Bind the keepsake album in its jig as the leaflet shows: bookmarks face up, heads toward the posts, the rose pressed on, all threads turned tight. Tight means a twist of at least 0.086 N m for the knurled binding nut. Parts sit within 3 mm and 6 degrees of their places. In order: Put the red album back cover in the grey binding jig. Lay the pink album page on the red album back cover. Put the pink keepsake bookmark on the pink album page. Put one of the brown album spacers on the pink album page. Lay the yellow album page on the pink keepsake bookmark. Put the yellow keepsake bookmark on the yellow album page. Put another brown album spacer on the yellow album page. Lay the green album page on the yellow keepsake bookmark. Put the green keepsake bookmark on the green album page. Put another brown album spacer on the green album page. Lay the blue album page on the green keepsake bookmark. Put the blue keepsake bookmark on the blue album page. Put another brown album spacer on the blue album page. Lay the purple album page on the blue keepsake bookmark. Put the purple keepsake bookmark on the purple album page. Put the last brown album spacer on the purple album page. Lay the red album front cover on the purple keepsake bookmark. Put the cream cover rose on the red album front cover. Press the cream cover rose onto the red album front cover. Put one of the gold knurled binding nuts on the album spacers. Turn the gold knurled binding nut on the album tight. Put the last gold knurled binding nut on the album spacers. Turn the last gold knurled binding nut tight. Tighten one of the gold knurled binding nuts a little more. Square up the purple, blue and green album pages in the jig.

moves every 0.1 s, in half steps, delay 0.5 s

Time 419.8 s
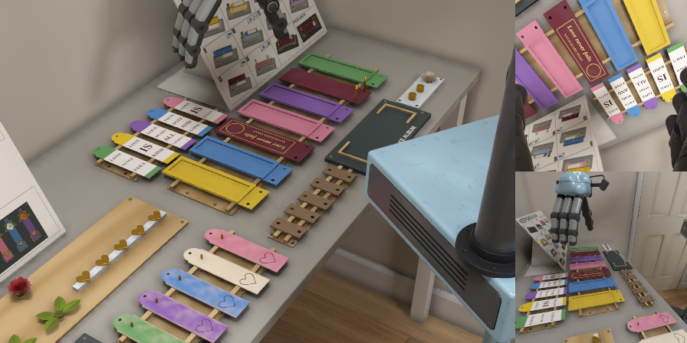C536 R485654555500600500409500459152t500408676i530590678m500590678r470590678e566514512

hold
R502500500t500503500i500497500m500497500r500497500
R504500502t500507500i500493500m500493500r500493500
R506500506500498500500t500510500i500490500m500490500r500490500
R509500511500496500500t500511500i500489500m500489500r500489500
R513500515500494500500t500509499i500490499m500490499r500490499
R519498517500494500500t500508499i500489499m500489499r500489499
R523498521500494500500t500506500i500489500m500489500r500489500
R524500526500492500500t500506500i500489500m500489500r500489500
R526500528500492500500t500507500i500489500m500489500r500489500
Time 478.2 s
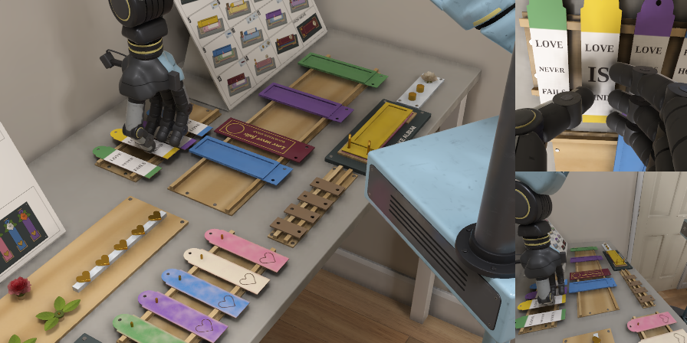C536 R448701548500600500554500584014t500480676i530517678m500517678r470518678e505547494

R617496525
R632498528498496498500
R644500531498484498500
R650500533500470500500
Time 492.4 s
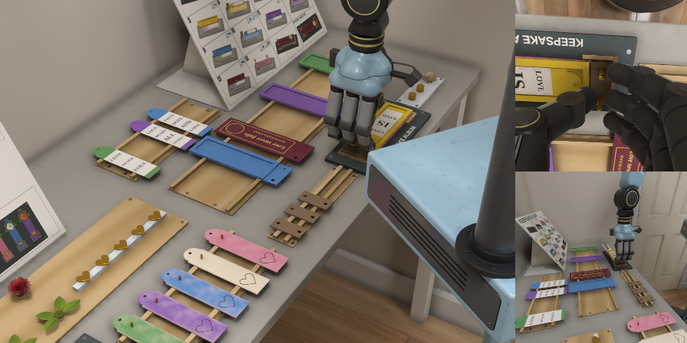C536 R542696547500600500446500416009t500483676i530515678m500515678r470515678e575519526

R507502643
R507500645
R507502641
R506506631
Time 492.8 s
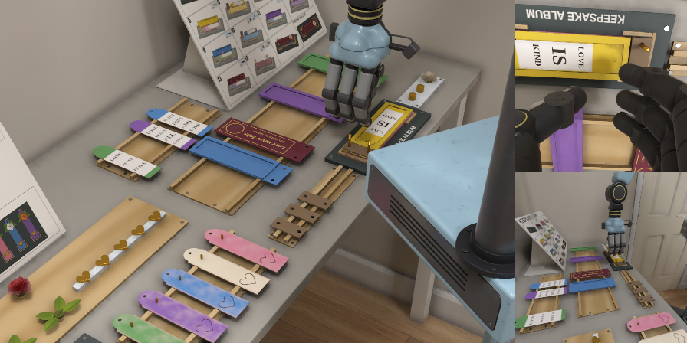C536 R543692563500600499446500416034t500470676i530528678m500528678r470528678e585520529

R507512619
R504520598
R503526574
R501524544
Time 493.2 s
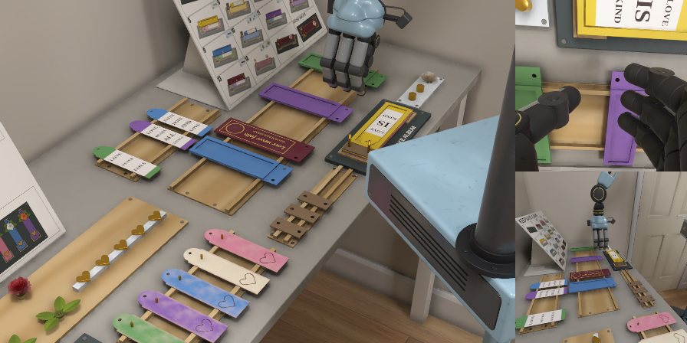C536 R544692593500600499446499416043t500466676i530532678m500532678r470532678e592529543

R501518520
hold
hold
hold
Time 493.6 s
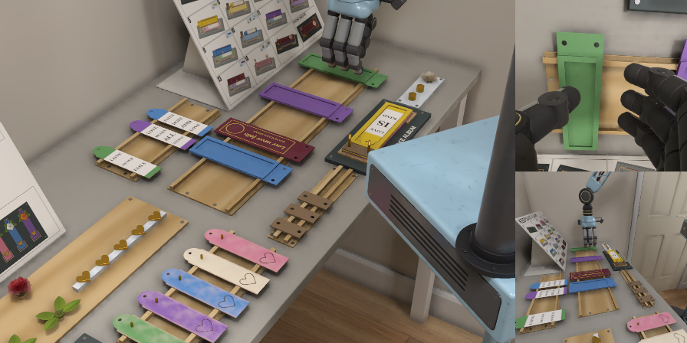C536 R546696618500600499446499416043t500466676i530532678m500532678r470532678e596543557

hold
R500506502
R500512502
R500518502
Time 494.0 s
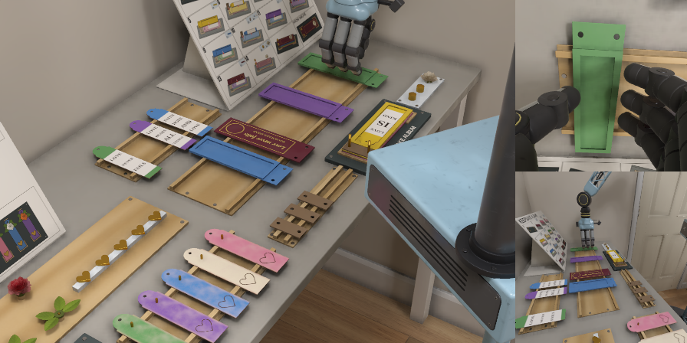C536 R546698621500600499446500416043t500466676i530532678m500532678r470532678e596545559

R500518502t500501500i500499500m500499500r500498500
R500516502t500505500i500495500m500495500r500495500
R500514502t500508500i500492500m500492500r500491500
R500508500t500510500i500490500m500490500r500495500
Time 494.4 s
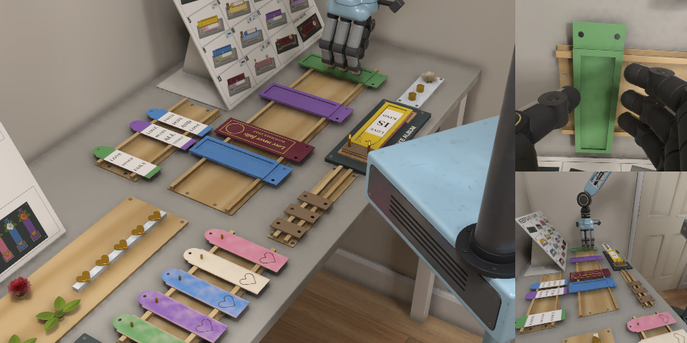C536 R546699621500600500446500416043t500466676i530532678m500532678r470532678e596545559

Rt500505500i500495500m500496500r500495500
R502504500t500501500i500499500m500499500r500499500
R502504500t500505498i500498499m500498499r500498499
R502500500t500508497i500496498m500496498r500496498
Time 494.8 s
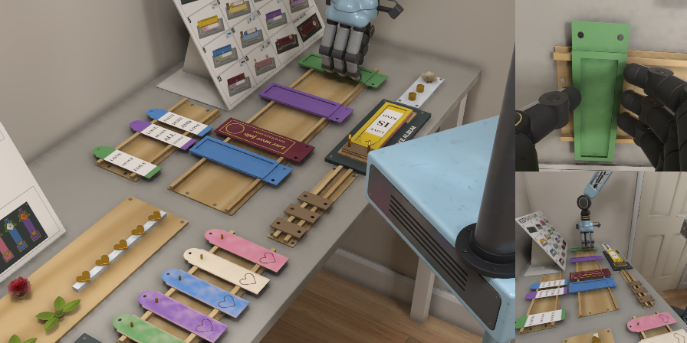C536 R546703621500600500446500416039t500468676i530529678m500529678r470529678e595548561

R502494500t500511496i500494498m500494498r500494498
R500488500
R500486498t500511497
R500492498
R500496500
hold
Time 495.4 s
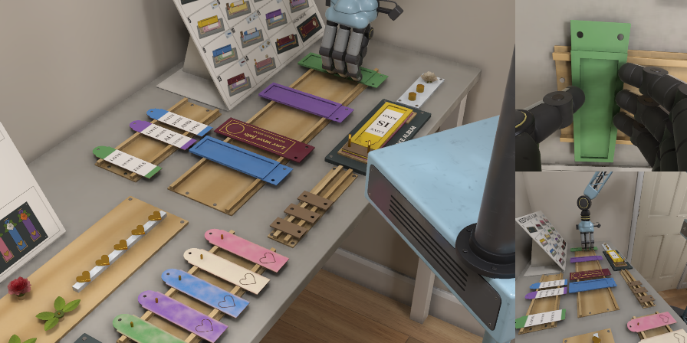C536 R546703621500600500446500416033t500470676i530526678m500526678r470526678e595548561

hold
R500490498500502500500
R500480494500504500500
R501468478502516500500
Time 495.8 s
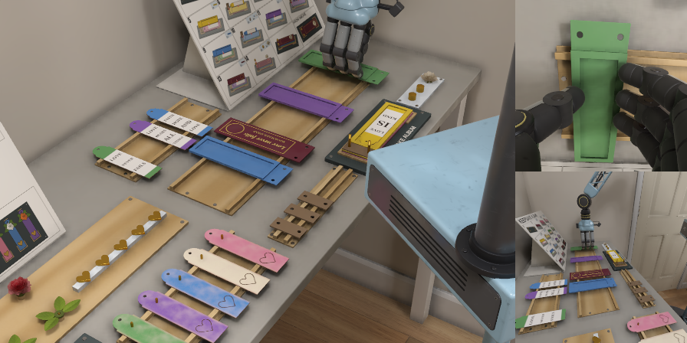C536 R546701621500600500446500416033t500470676i530526678m500526678r470526678e595547560

R503462458500532500500
R502462430500550500500
R506470408500566500500
R507482390500578500500
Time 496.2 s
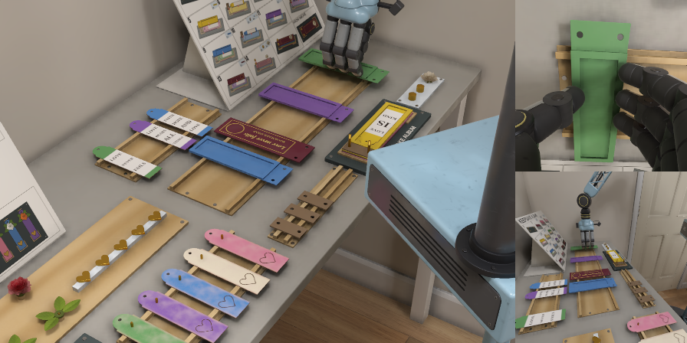C536 R546699621500600500445500417033t500470676i530526678m500526678r470526678e595545559

R508492380498588500500
R508498374498592500500
R508500374498592500500
R508500380498586500500
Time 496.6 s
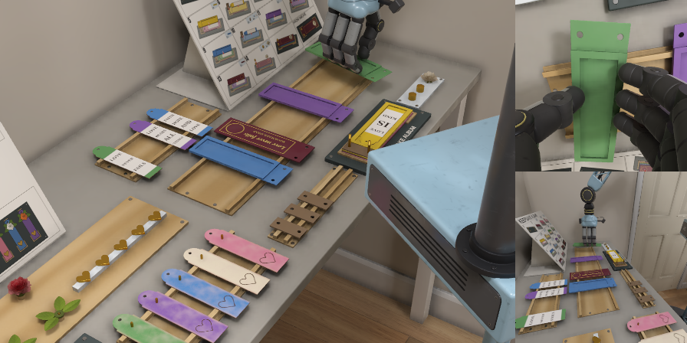C536 R546692608500600501420500440033t500470676i530526678m500526678r470526678e591534548

R507502392498580498500
R506506410498566498500
R502508430498550500500
R503508458498532500500
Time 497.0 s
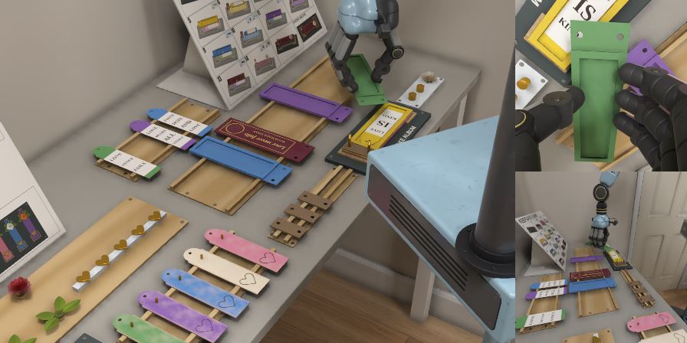C536 R548691585499600501400499493033t500470676i530526678m500526678r470526678e584525536

R503506480498516500500
R498504494
hold
R500500500
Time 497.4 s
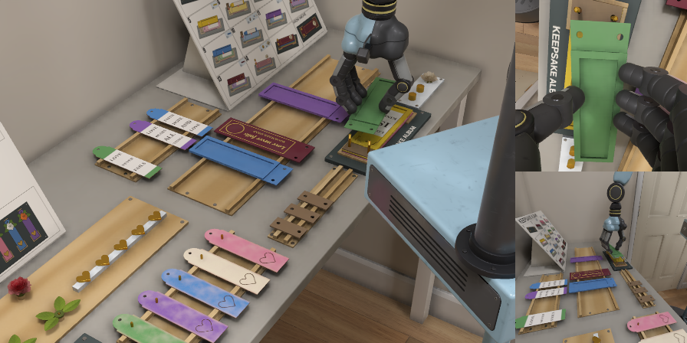C536 R549692564500600501411499545033t500470676i530526678m500526678r470526678e575518523

hold
hold
R502500500
R504500500
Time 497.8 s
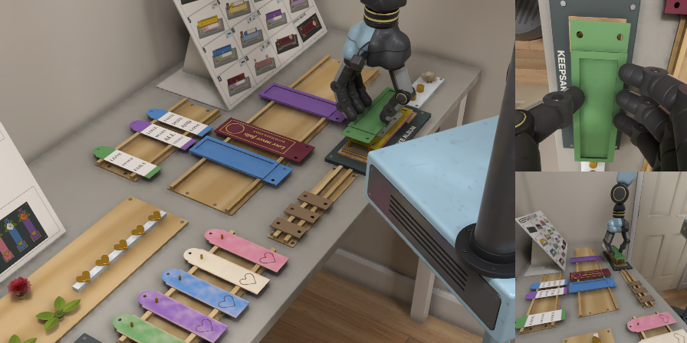C536 R549693560499600500416499555033t500470676i530526678m500526678r470526678e573517521

R504500500500498498500
R504498500
hold
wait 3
R500502500
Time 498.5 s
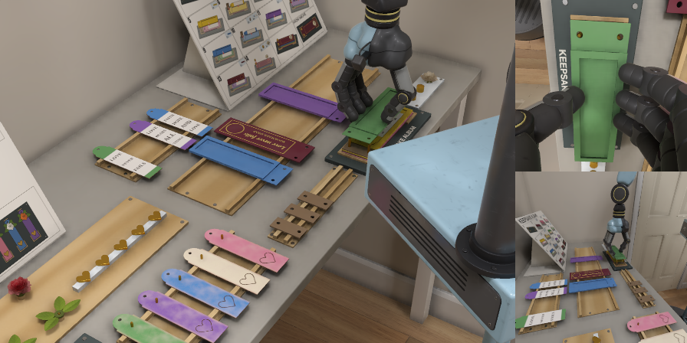C536 R550693560500600500416500554033t500470676i530526678m500526678r470526678e573517521

R500504500500502502500
R500508500
R500512500
R500518500
R500520500
